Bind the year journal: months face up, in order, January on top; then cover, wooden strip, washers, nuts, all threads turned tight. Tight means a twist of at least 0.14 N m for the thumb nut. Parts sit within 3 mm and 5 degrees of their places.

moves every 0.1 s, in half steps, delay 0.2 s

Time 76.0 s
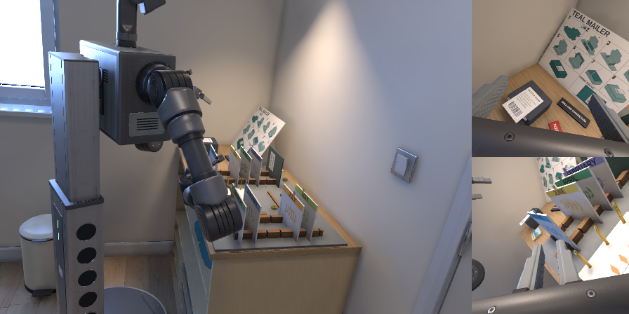C519 R488627577513520597588543479018e499614450 L465586696554549568579498439110e414625626

R521502554482460462500
R521510554488460466500e581450569
R521518554494462472500
R517524555500468481500
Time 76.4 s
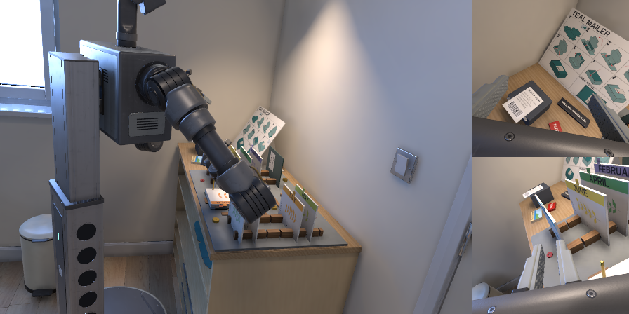C519 R492627589493532594599513503018e520604462 L465586696554549568579498439110e414625626

R507526557502478489500
R493526560502488495500
R488522555
R488516544
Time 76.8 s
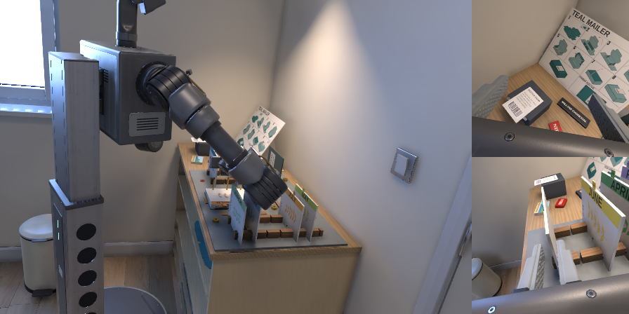C519 R494632601478534591597500523018e529600476 L465586696554549568579498439110e414625626

R493510528
R498504511
hold
hold
